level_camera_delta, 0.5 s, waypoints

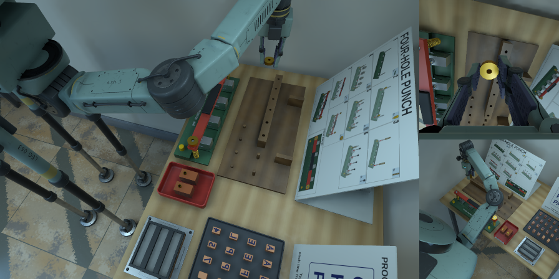R 146 548 622, 1 100 0, 99 -1 -14, 28. Base. Camera 687, -6 85 52, 100 7 0

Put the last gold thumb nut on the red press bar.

R446500518499384501481 B500500500
